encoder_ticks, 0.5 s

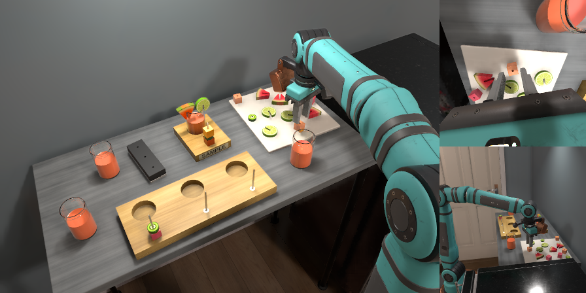R joints 10 -1 103 0 78 -35, 632 -104 943, 0 0 -100, -41 91 0, 33. Base. Camera -83 330 1625, 69 -18 -70, -29 -96 -5
2167,2034,3219,2051,2938,1650,33,0,0,2048

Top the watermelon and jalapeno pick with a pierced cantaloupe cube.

2166,2038,3249,2049,2901,1658,32,0,0,2048
